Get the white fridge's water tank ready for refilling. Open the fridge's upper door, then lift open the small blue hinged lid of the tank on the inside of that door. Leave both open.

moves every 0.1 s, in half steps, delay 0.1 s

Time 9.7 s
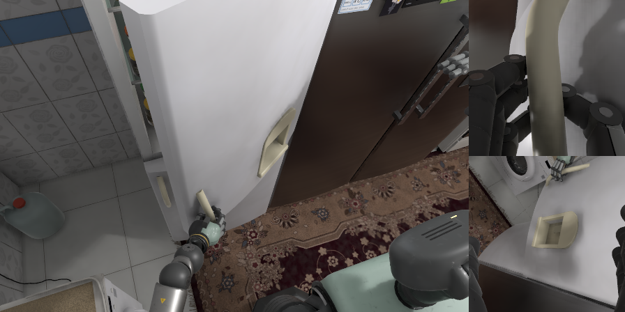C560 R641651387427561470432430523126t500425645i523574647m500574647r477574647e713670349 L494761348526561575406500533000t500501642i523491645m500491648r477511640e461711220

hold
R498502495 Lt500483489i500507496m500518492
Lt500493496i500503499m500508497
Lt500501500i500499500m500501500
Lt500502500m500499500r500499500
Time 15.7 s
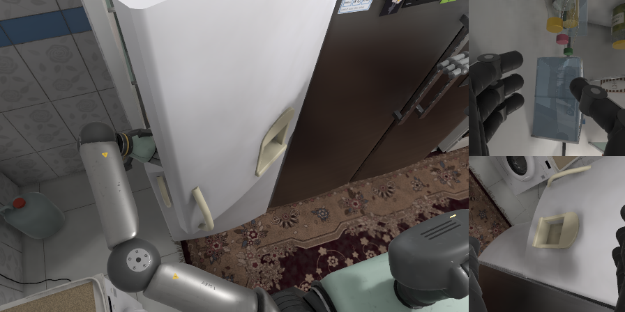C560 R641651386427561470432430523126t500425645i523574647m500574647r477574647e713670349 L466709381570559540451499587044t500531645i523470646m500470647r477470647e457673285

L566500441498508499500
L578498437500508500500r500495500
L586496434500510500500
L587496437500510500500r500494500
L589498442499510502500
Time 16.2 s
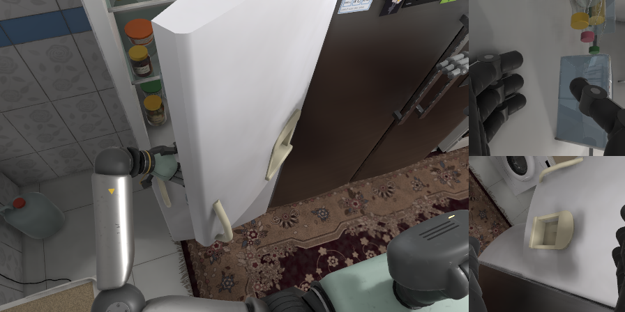C560 R640651386427561470432430523126t500425645i523574647m500574647r477574647e713670349 L483709365572560535457500590044t500531645i523470646m500470647r477472646e452682266

L592500445499510502500r500498500
L593498450500510500500r500499501
L594498452500510500500r500501501
L596498458500510500500
L599496461500510500500
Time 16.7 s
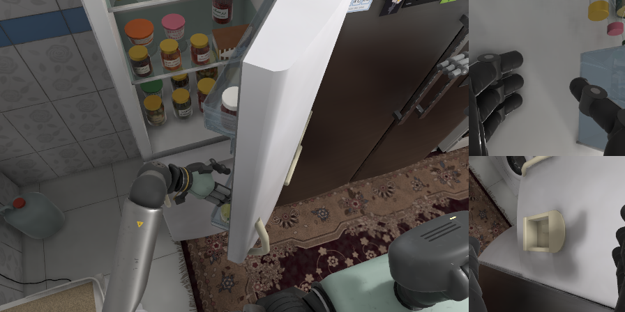C560 R640651386427561470432430523126t500425645i523574647m500574647r477574647e713670349 L507708351574562528464500593044t500531645i523470646m500470647r477469647e451688255

L600496464500510500500r500499500
L603496467500510500500
L604498474500510500500
L602498478498510499500e503470534
L596498484500508500500
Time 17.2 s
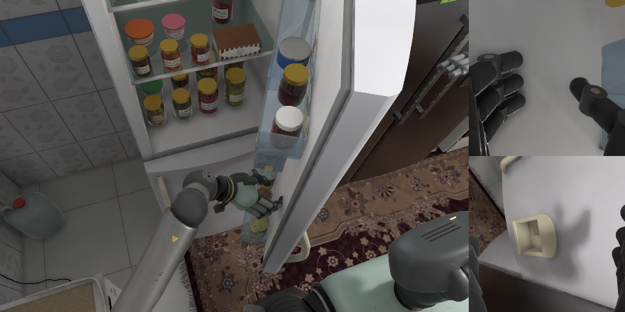C560 R640651386427562470432430523126t500425645i523574647m500574647r477574647e713670349 L534707342575563521473500596044t500531645i523470646m500470647r477472646e451688257

L592498487500508500500
L584498490500508500500
L581498493500508500500
L575500497500506500500
L570500499500506500500e519460558
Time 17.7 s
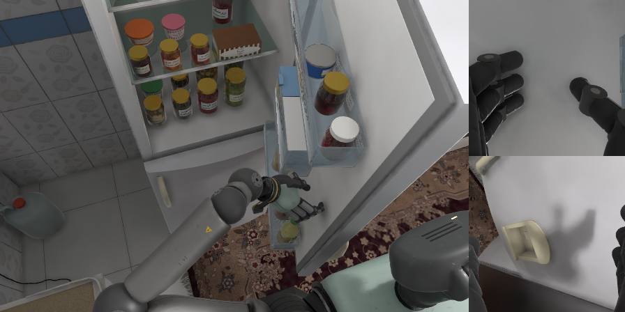C560 R641651386427561470432430523126t500425645i523574647m500574647r477574647e713669349 L558706339576564515480500598044t500531645i523470646m500470647r477470647e452680270

L565500501500506500500
L560498501502506501500
L553500503502504501500
L546500504500504500500
L540500504
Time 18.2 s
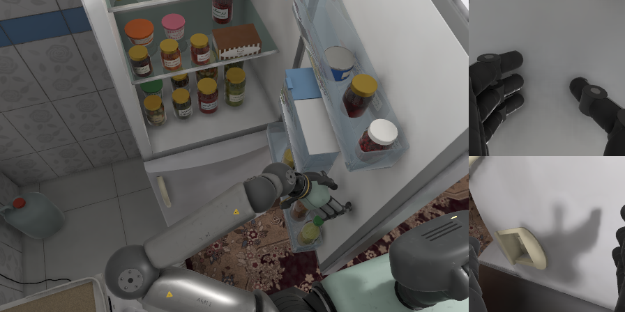C560 R641651386427561470432430523126t500425645i523574647m500574647r477574647e713669349 L576706340576564511485500599044t500531645i523470646m500470647r477470647e458672285

L533502503500502500500
L528502501
L522500498502502501500
L514500497
L509500499
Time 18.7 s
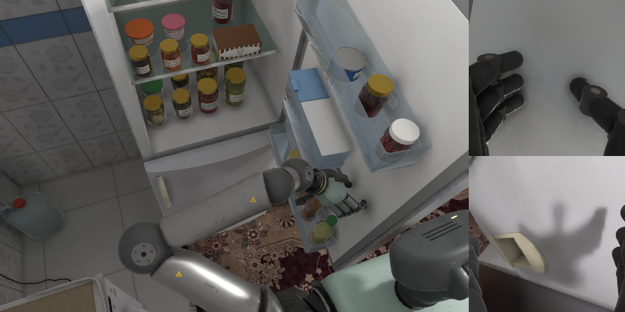C560 R641651386427561470432430523126t500425645i523574647m500574647r477574647e713669349 L585706341576565509488500599044t500531645i523470646m500470647r477470647e463668295

Le504490500
hold
hold
hold
hold
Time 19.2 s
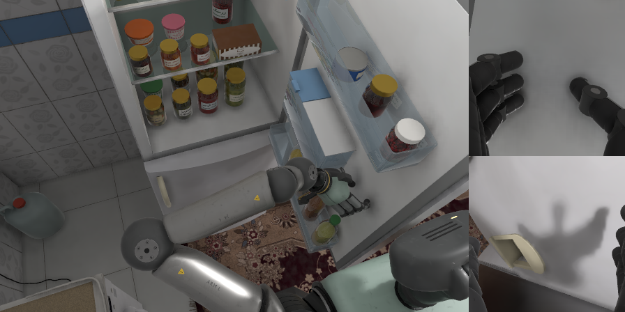C560 R641651386427561470432430523126t500425645i523574647m500574647r477574647e713670349 L586706342576565509488500599044t500531645i523470646m500470647r477470647e464667296

hold
L495502496
hold
hold
L497502497
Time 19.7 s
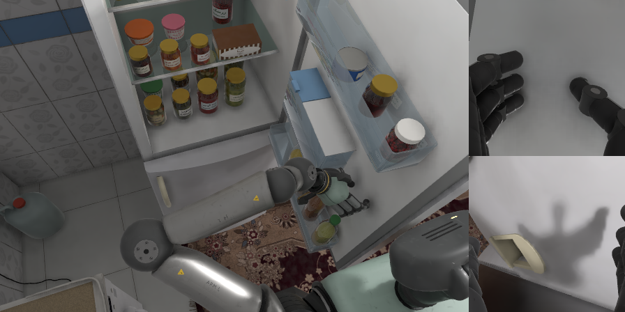C560 R641651386427561470432430523126t500425645i523574647m500574647r477574647e713670349 L586706342576565509488500599044t500531645i523470646m500470647r477470647e464667295

hold
L495502496t500498500i500501500m500502500r500502500
L478500491t500495500i500505500m500506500r500505500
L458496487t500491500i500508500m500509500r500509500
L435492484t500489500i500511500m500511500r500511500
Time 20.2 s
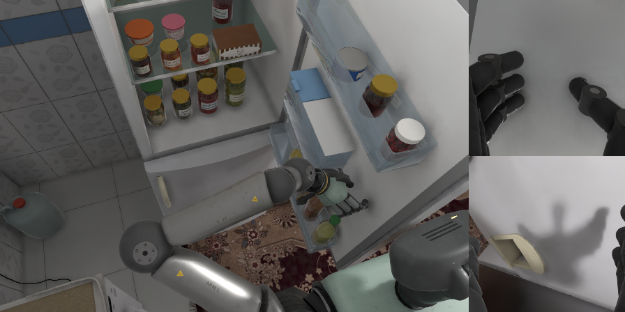C560 R641651387427561470432430523126t500425645i523574647m500574647r477574647e713670349 L583705341576565509488500599038t500529645i523472646m500473647r477473647e461669291

L421490487501498498500t500489500i500511500m500506500r500511500
L412488498500496500500t500495500i500505500m500506500r500505500e473520430
L412486513500496500500t500496500i500505500m500505500r500504500e485512444
L418486535500494500500t500494498i500503499m500505499r500503499
L427486554499494502500t500499500i500501500m500502500r500502500
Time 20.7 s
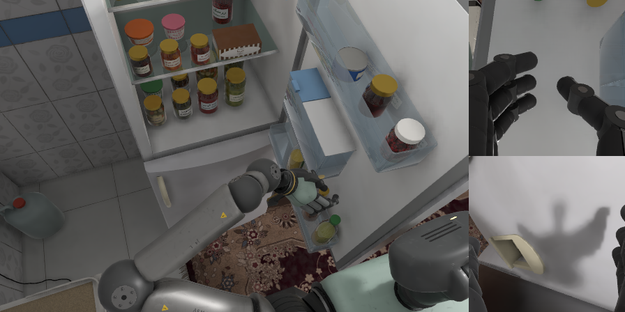C560 R640651386427561470432430523126t500425645i523574647m500574647r477574647e713670349 L563702341576564511486499599018t500519645i523483646m500483647r477483647e455674276

L440486570499494502500t500497499i500501500m500502499r500502499
L454486578500492500500t500501500m500499500r500500501
L467488584500492500500m500499500
L473488591500492500500m500499500r500499500e527464555
L478488595501492503500
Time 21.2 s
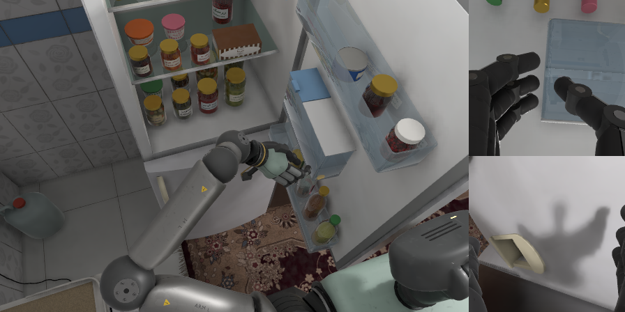C560 R641651387427561470432430523126t500425645i523574647m500574647r477574647e713670349 L548698360575564516479500598014t500516644i523485646m500485646r477485647e456673281

L480488594502492501500
L481490592502492501500
L478492595502492501500
L480492594
L481494592500496500500
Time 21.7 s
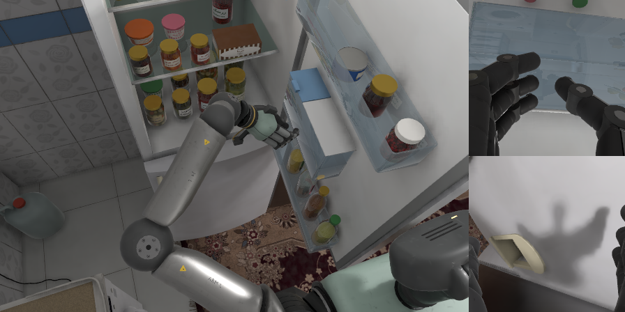C560 R641651386427561470432430523126t500425645i523574647m500574647r477574647e713669349 L543694387574564520473500596015t500517644i523485646m500485646r477485646e465666297

L482494594500496500500
L485494589502496501500
L485496576502496501500
L487496562
L490496546
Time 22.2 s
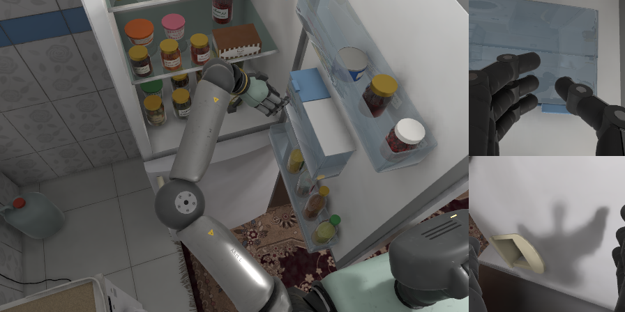C560 R641651387427561470432430523126t500425645i523574647m500574647r477574647e713669349 L539692412574564522471501596015t500517644i523485646m500485646r477485646e480661315

L491498533502498501500
L494500515
hold
hold
hold
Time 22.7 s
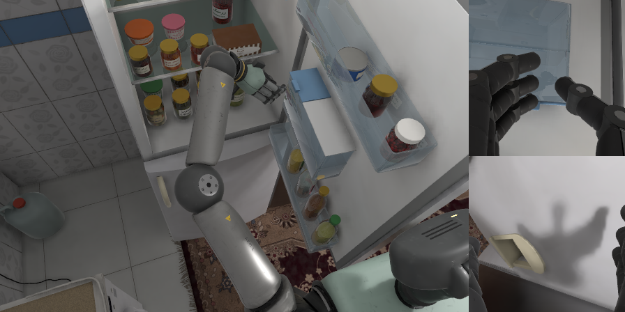C560 R641651386427561470432430523126t500425645i523574647m500574647r477574647e713669349 L537691421573564523470500596015t500517644i523485646m500485646r477485646e488661321

hold
L516516498500498500500
L530530500
L532530500
L523518501
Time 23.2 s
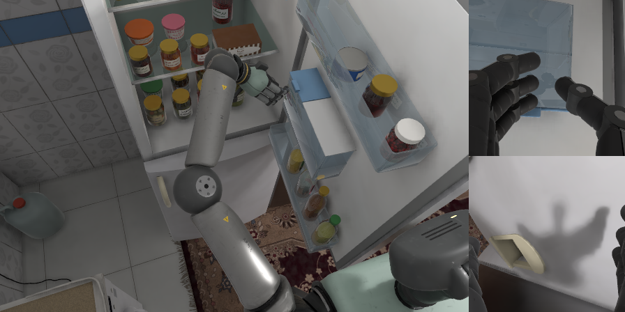C560 R641651386427561470432430523126t500425645i523574647m500574647r477574647e713669349 L541694421573564523469500595015t500517644i523485646m500485646r477485646e487662322

L516504498
L510494496
L509484495t500500501r500500501
L508476497
L508470497r500499501
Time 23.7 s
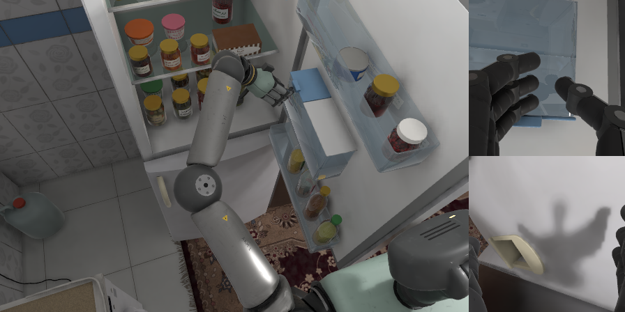C560 R640651386427562470432430523126t500425645i523574647m500574647r477574647e713670349 L544695422573564523469500595015t500517644i523485646m500485646r477486646e488663323

L508464497
L512460498r500498501
L512464498r500498501
L513462499
L516464498501498498500
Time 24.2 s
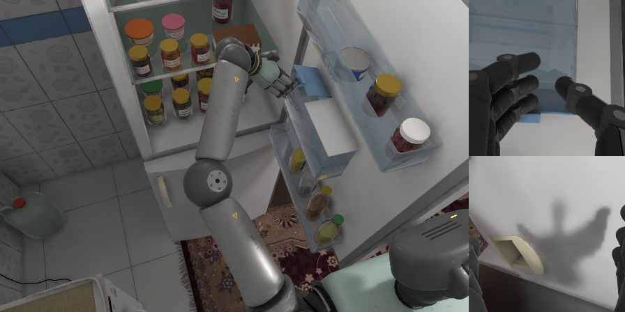C560 R641651386427561470432430523126t500425645i523574647m500574647r477574647e713670349 L547685423573564523470500595015t500517645i523485646m500485646r477485647e493658324

L520466500502498494500
L522470500503500493500
L527478503505500487500r500500499
L533484503507500483500
L533492503506500481500r500501499
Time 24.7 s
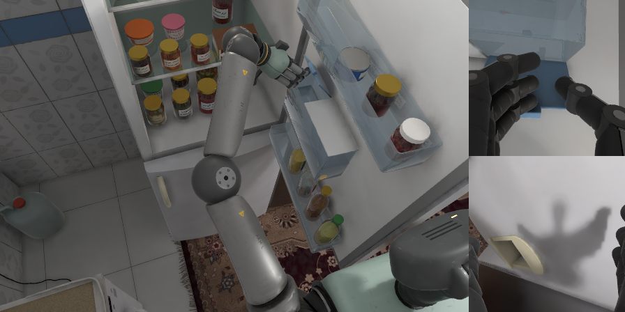C560 R641651386427561470432430523126t500425645i523574647m500574647r477574647e713669349 L553676424576559525469500595015t500517645i523485646m500485646r477484647e496657325

L533496503506500481500
L529500503505500483500
L526502500504500486500
L518500499504500491500
L514500497
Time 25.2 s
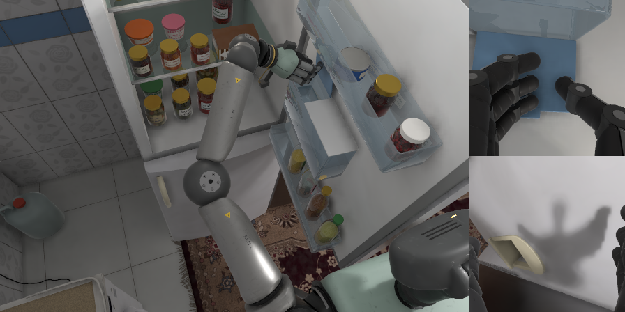C560 R641651386427561470432430523126t500425645i523574647m500574647r477574647e713669349 L562674426585546527469500595015t500517645i523485646m500485646r477485646e491666327

hold
L504500495501500498500r500499501
hold
hold
L483500489499500502500t500502499i500498500m500498500r500496501
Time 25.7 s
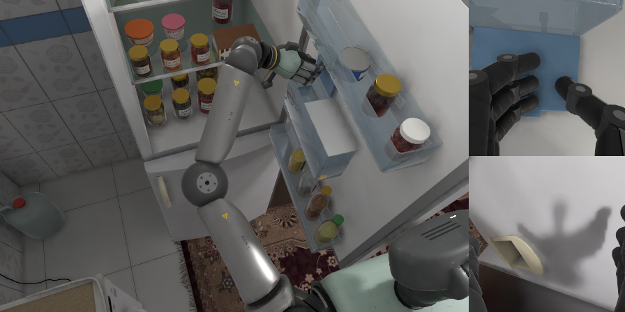C560 R640651386427561470432430523126t500425645i523574647m500574647r477574647e713670349 L563674426586543528469500595015t500517645i523485646m500485646r477486646e490667328

R500502496 L460500481500500506500t500505499i500495500m500495500r500492501
L435498475499500508500t500508499i500491500m500492500r500490500
L418500468496500509500t500511500i500489500m500489500r500490500
L407502463495500513500t500512500i500488500m500488500r500490499
L404506460495500517500t500512500i500488500m500488500r500489500
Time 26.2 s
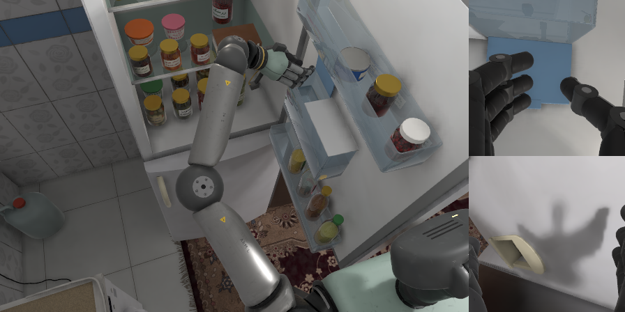C560 R641651386427561470432430523126t500425645i523574647m500574647r477574647e713669349 L549674422583549527469500595032t500525645i523475646m500476646r477475647e486662321

L408510460495500517500t500512500i500488500m500488500r500489500
L417514459494502519500t500513500i500488500m500488500r500488500
L429512464495502517500t500513500i500488500m500488500r500488500
L438512467494500515500t500513500i500489500m500489500r500488500
L451512473495500511500t500509500r500492500
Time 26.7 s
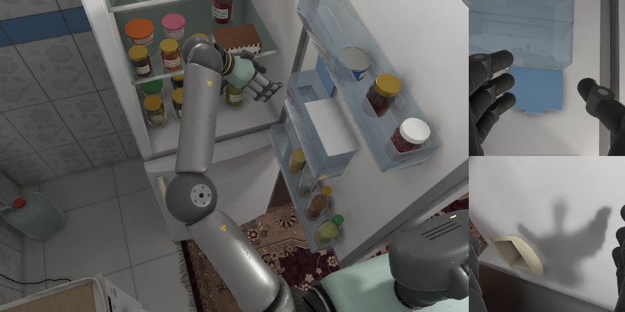C560 R641651386427561470432430523126t500425645i523574647m500574647r477574647e713669349 L528676413575562524470499595064t500541645i523460647m500460647r477460647e485654314

L463508480496500509500
L479506487
hold
hold
hold
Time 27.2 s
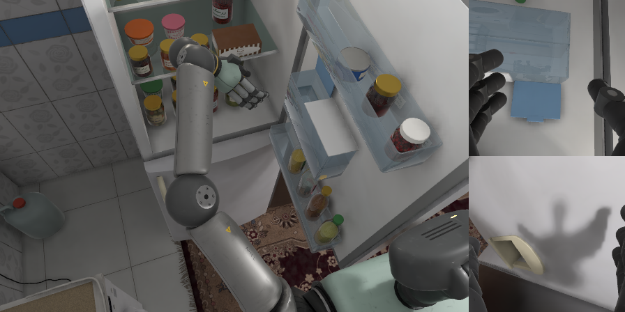C560 R641651386427561470432430523126t500425645i523574647m500574647r477574647e713669349 L520678410571567523469500595079t500549645i523453646m500453646r477452647e486651312

hold
hold
L500502494
hold
hold
hold
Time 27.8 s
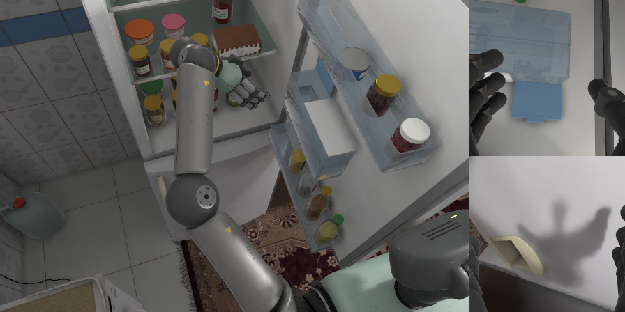C560 R641651386427561470432430523126t500425645i523574647m500574647r477574647e713669349 L520678410570567523469500595079t500549645i523452646m500453646r477452647e486651311

hold
hold
hold
hold
hold
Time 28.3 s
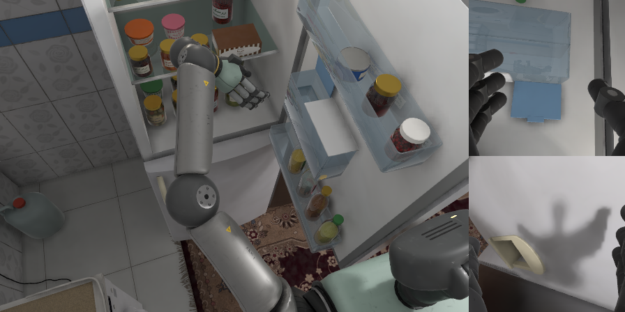C560 R641651386427561470432430523126t500425645i523574647m500574647r477574647e713669349 L520678410570567523469500595079t500549645i523452646m500453646r477452647e486651311

hold
hold
hold
hold
hold
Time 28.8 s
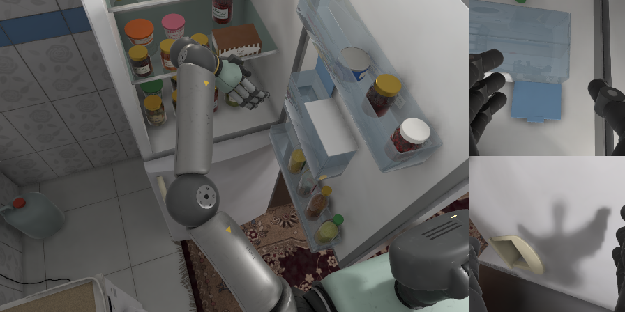C560 R641651386427561470432430523126t500425645i523574647m500574647r477574647e713669349 L520678410570567523469500595079t500549645i523452646m500453646r477452647e486651311

done
